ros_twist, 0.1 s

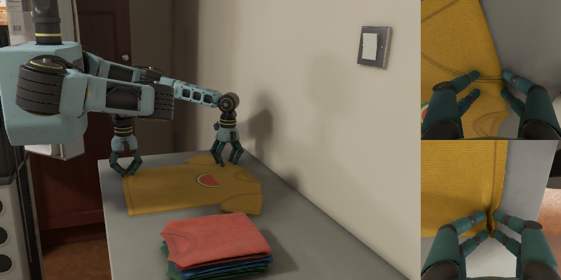R 223 175 794, 0 0 -100, -100 -10 0, 13, tips 19 -17 128, 19 12 126, -19 12 126, -19 -12 126. L 589 210 795, -1 0 -100, 96 27 -1, 37, tips 19 27 131, 19 -26 130, -19 -27 130, -19 26 130. Base. Camera 233 -1050 1292, 22 93 -30, 98 -22 2

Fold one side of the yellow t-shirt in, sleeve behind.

right_twist: {linear: {x: 0.009, y: -0.007, z: -0.006}, angular: {x: 0.00, y: 0.00, z: 0.00}}
right_gripper: {position: 0.000}
right_thumb: {thumb_x: 0.000, thumb_y: -0.019, thumb_z: 0.032}
right_index: {index_x: 0.000, index_y: 0.056, index_z: 0.052}
right_middle: {middle_x: 0.000, middle_y: 0.066, middle_z: 0.051}
right_ring: {ring_x: 0.000, ring_y: -0.052, ring_z: 0.054}
left_twist: {linear: {x: -0.010, y: -0.001, z: 0.000}, angular: {x: 0.00, y: 0.00, z: 0.00}}
left_gripper: {position: 0.026}
left_thumb: {thumb_x: 0.000, thumb_y: -0.058, thumb_z: -0.011}
left_index: {index_x: 0.000, index_y: 0.086, index_z: -0.022}
left_middle: {middle_x: 0.000, middle_y: 0.085, middle_z: -0.022}
left_ring: {ring_x: 0.000, ring_y: -0.092, ring_z: -0.022}
cmd_vel: {linear: {x: 0.000, y: 0.000}, angular: {z: 0.00}}
